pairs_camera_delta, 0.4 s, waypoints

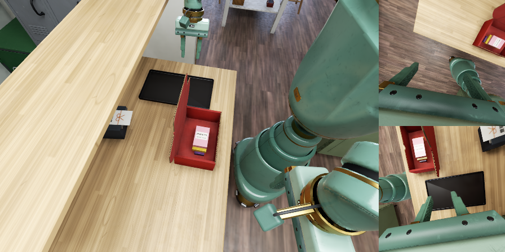R 4 -270 736, -6 72 69, -99 -11 3, 44. L 171 169 357, -4 53 85, 5 -85 53, 110. Base. Camera 731, 4 -53 -85

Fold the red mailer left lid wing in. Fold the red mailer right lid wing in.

R: position x=+0 y=+1 z=-1 rotation rx=+0.1 ry=-0.1 rz=+0.1 | L: position x=+0 y=+1 z=+0 rotation rx=+0.0 ry=+0.2 rz=-0.2 | base forward=+7 left=+74 turn_left=-2.6
